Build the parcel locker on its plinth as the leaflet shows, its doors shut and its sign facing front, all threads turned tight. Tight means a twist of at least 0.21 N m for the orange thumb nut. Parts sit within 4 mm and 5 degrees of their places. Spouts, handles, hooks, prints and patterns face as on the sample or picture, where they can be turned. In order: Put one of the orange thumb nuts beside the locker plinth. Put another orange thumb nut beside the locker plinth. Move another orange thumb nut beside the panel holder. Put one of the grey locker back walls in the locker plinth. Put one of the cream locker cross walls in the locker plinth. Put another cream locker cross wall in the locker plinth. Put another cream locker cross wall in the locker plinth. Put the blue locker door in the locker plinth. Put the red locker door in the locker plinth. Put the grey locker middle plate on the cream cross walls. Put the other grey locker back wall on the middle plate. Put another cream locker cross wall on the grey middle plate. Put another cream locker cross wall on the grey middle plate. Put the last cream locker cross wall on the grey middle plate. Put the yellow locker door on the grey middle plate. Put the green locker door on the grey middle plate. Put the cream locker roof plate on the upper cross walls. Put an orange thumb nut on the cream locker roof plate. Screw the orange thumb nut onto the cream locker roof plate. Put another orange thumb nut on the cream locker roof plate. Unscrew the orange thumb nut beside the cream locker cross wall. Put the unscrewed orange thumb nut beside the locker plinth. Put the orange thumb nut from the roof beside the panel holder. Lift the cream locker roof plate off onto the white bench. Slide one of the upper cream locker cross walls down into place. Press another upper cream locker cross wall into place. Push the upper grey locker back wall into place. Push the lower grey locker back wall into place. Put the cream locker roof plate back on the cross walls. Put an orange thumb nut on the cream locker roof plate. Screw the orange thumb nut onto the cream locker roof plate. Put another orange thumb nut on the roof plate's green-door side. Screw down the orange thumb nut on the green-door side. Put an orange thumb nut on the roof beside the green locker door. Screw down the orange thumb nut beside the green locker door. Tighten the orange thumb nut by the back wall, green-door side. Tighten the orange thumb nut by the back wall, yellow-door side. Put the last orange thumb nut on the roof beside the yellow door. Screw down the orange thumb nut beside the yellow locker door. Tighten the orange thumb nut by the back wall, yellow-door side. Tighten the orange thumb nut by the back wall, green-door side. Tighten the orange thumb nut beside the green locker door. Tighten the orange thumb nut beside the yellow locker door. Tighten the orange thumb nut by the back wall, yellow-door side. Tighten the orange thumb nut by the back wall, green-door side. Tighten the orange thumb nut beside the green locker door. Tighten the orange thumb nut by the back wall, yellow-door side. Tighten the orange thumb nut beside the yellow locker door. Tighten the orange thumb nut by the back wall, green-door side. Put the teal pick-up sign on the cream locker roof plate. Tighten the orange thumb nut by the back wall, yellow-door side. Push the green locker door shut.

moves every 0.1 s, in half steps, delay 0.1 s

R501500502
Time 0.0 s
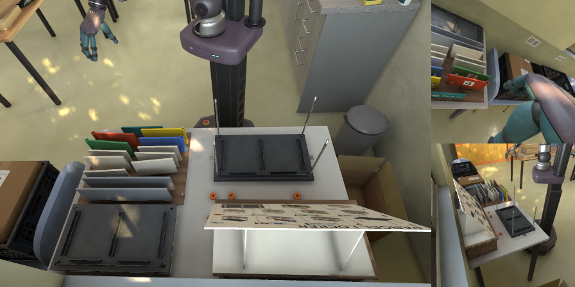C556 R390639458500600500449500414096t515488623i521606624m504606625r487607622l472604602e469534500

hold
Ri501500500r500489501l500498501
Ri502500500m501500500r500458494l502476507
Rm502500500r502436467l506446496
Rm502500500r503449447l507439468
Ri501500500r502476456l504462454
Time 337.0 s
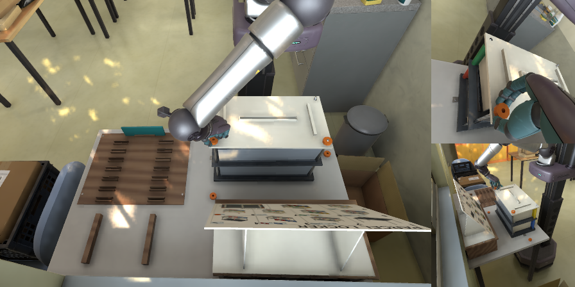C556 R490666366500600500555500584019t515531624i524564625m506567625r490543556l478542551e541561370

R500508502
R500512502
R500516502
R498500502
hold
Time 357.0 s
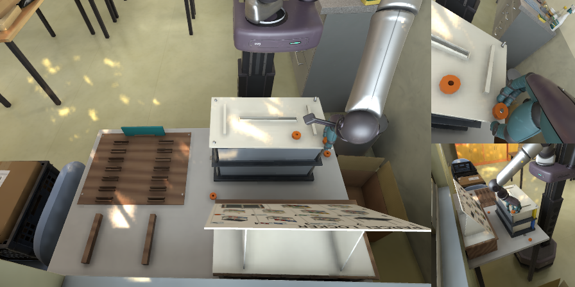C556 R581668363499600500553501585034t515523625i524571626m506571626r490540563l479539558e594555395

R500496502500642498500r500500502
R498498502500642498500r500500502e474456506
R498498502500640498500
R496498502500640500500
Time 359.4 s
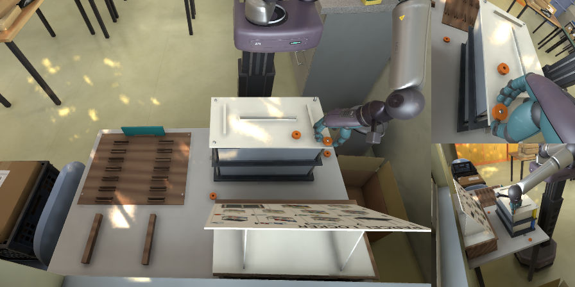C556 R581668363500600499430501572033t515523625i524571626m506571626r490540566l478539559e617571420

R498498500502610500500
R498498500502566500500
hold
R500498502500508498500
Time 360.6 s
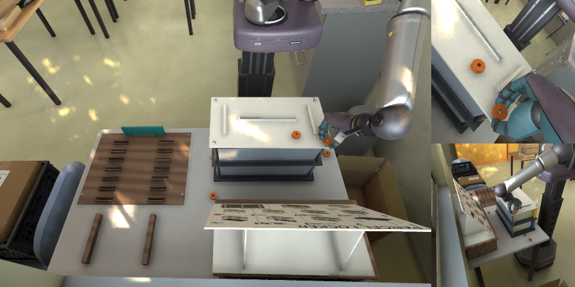C556 R581668363500600500461500592022t515527625i524564627m506565626r490540566l478539559e613572412

R500500502498374500500t501518494i498491496m500492496r500500497l501501497
R500498502500362500500t501520494i498490496m499491496e542494611
R498498502500360500500t501520494i498489496m499490496r500500497l501500497
R498498502500360502500r500500497l500500498
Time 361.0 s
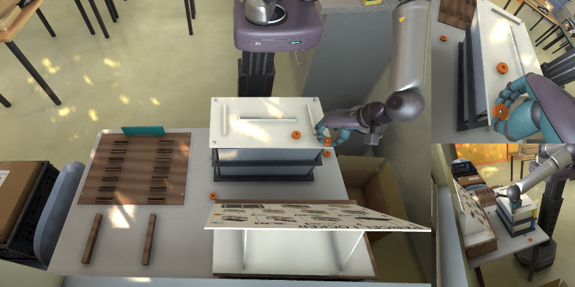C556 R581668363501600500409501541020t516529624i523563625m506564625r490540563l479540556e620571429

R498496502498358502500l500500498
R498496502498358502500i499489497r500500497l500500498
R498496502500358500500
R498498502500358500500r500501497l500501498
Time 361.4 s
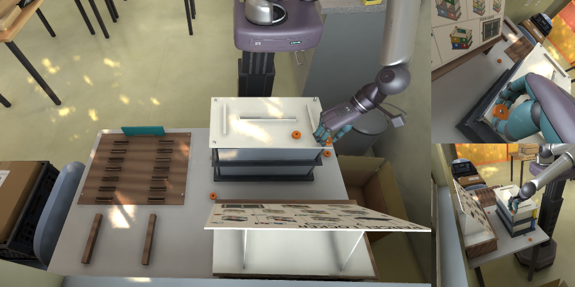C556 R582668363501600500404501471019t516529624i524562625m506563625r490540560l479540554e622565442

R496498502498360500500
R494498502498360502500
R494498502498360502500r500501499l500501499
R496498500498358500500e395414344
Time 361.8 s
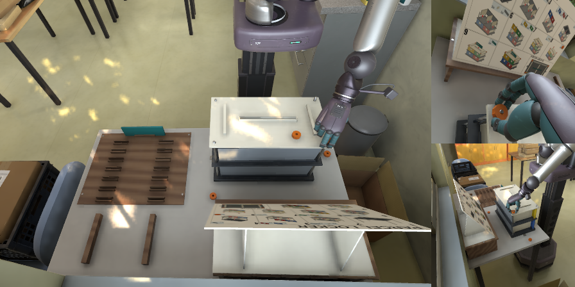C556 R581668363499600501466500406019t517528624i524562625m506562625r490541557l478541552e611544434

R498496502500358498500t498521493m500493497r500501499l500501499
R498496502500360496500e390468354
R498496502500360496500
R498498502502360496500r499501499e412502391
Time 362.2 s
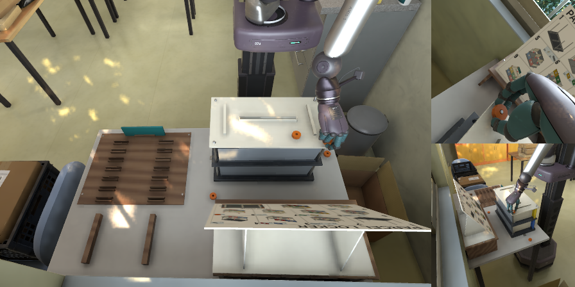C556 R582668363498600500536501407019t516528624i524562625m506563625r490542557l478542551e598537415

R498498500502360496500
R496498500502360498500e449524429
R494496500502360498500
R494496498502358498500e491542460
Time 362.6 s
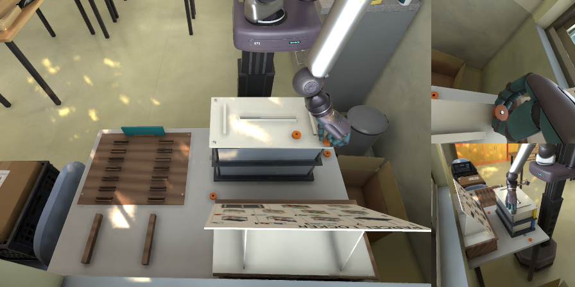C556 R582668364499600499596500472020t515527624i524561625m506563625r489543556l478542551e584539397

R496498498502358498500
R496498498500358500500
R496496498500360500500
R496498498500360500500
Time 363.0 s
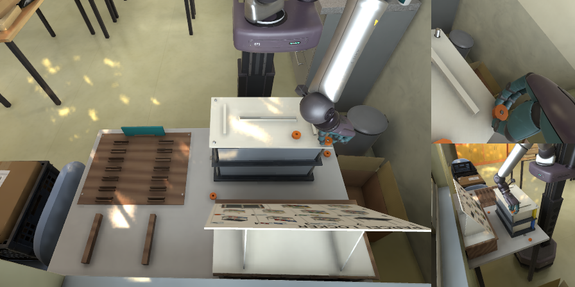C556 R582668364500600500586500551019t515528624i524561625m506563625r489543556l478542551e586547393

R498498498500360500500
R498498498500358502500
R500496498500358502500
R500498498500358502500
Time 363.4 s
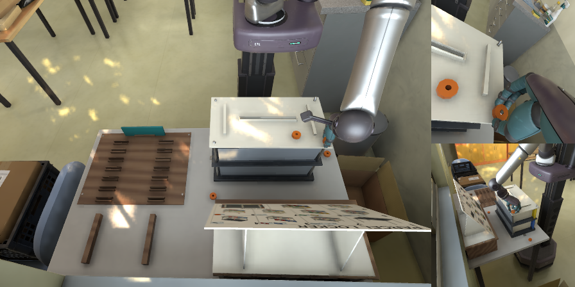C556 R581668364500600500521500598019t515528624i524561625m506563625r489543556l478542551e593553395

R500498498500360500500e567522559
R500498500500366500500e583528581
R502496500500404500500t501522493e569526571
hold
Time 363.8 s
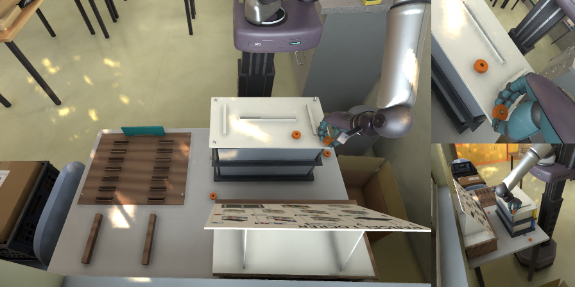C556 R581668363500600501449500586020t515528624i524561626m506563625r489543556l478542551e605557406

R500498500498482500500
R500498500498494500500
hold
hold
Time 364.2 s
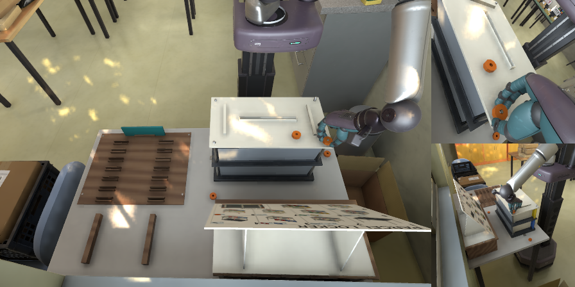C556 R581668363500600501441500581019t516528624i524562626m506563625r489543556l478542551e606558408

R500498500498502500500t500511497i499495498m500496498
R500498500498504500500t499500500i500499500m500499500
R500498500498508500500t500498500i500502500m500502500
R500498500498516500500t500496500i500504500m500504500
R498498500498554500500t500494500i500509500m500507500r500499502l500499501
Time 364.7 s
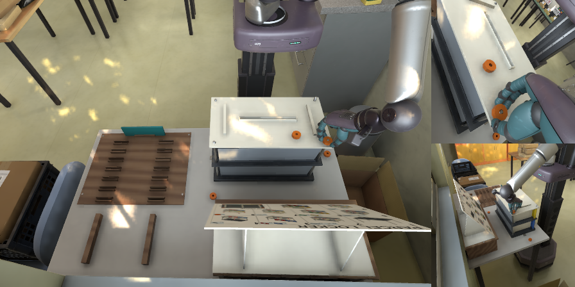C556 R582668363500600501443500582024t516526625i525564626m506565625r489543556l478542551e606558407

R498500500498594500500i499509499r501497503l501498505
R496500500500626500500t500499500i499505500m500503500r500498506l500499503
R496498500500638498500i499501500r500499504l501499505
R498498502500642498500i500499500l501499504
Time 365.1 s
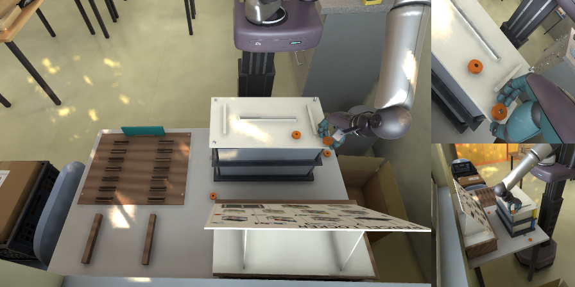C556 R582668363499600500492500600035t516522624i524572625m506571625r490540560l478540555e599558399

R498498502500642498500t499501500r500500502
R498498502500642500500i500499500r500500502l501499502
R498498500500642500500r500500502l500500502
R498498500500642500500r500500502
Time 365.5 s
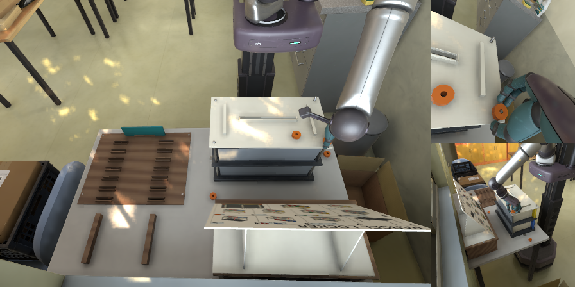C556 R582668363500600500560500580033t515523624i524571625m506571625r490540563l479539558e593554395

R498498502500642498500r500500502e480454512
R496498502498642500500r500500502
R496498502498640500500
R496498502498640500500e507456542
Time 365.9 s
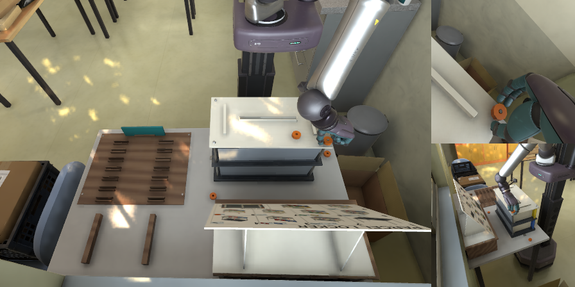C556 R582668363500600500600500500033t515523624i524571626m506571625r490540566l478539560e589544397

R496498502500640500500
R496498504500640500500e543472571
R496498504500642500500
R496500506498642502500
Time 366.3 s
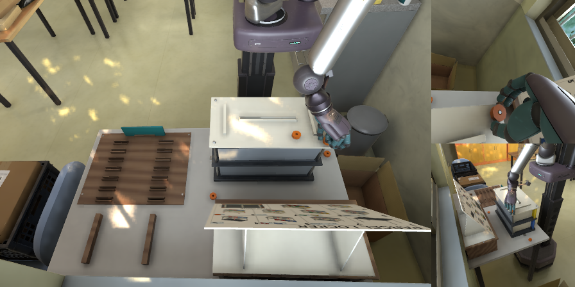C556 R582668363500600501568500427033t515523624i524571626m506571625r490540566l478539560e593538407

R498500504498642502500e586506627
R498500506500640502500
R498498506500640502500
R502498506500640500500
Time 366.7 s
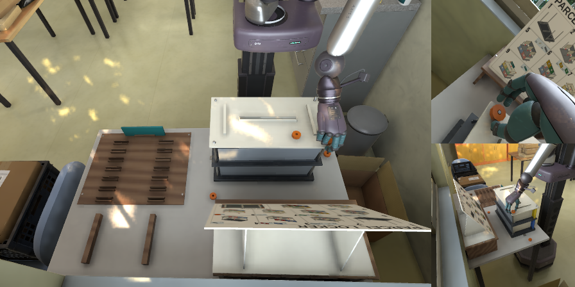C556 R581668363500600500492500400033t515523624i524571626m506571625r490540566l478539560e607540427

R508498506498640500500e594614642
R512498504498640500500t501500500
R508498502498640502500
R504498500500640502500
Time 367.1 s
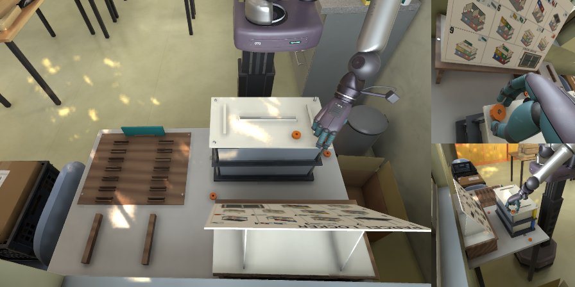C556 R581668363501600500421501438033t515523625i524571626m506571625r490540566l478539560e620558445

R502498500500640502500
R502498498502640502500
R500498498502640502500
R498498498502640500500
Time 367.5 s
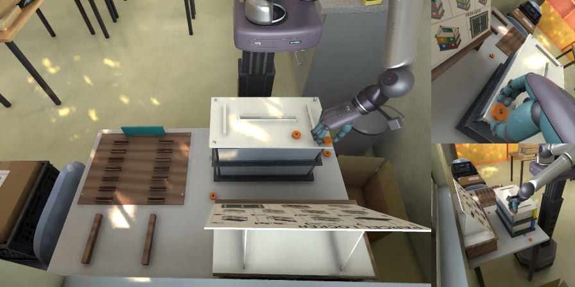C556 R581668363500600499401501516033t515523625i524571626m506571625r490540566l478539560e621569433

R498496500502640500500e464522381
R498496500502640500500
R498496500502632500500
R498498500502596500500
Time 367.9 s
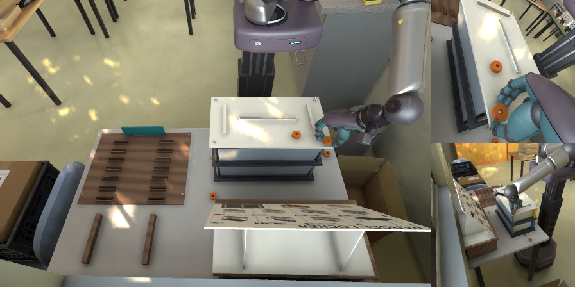C556 R582668363500600499444501583033t515523625i524571626m506571625r490540566l478539560e615571415

R498498500
hold
hold
hold
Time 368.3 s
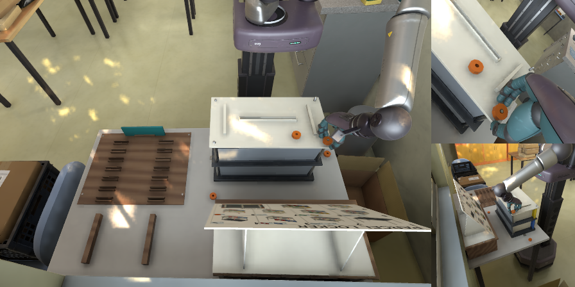C556 R582668363499600500473500596033t515523625i524571626m506571625r490540566l478539560e612571410

hold
Rt500506500i500494500m500495500
R498498502500496500500
R498498502500490500500i500494500m500495500
R498498502500478498500t500505500i500494500m500495500e512508518
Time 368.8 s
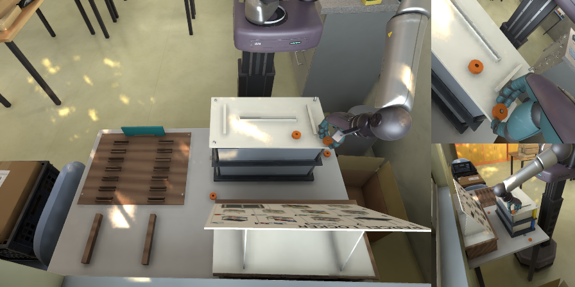C556 R581668363500600500472500596024t515527625i524566626m506567625r490540566l478539560e612571410

R498498502500444498500t500503499i500497499m500499499
R498500502498404500500t501510497i499494498m500496498r500500498l501500498
R500500502498374500500t501517494i498492497m500492496r500500497
R500498504500362500500t500519493i498491497m500491496l501500497e542492611
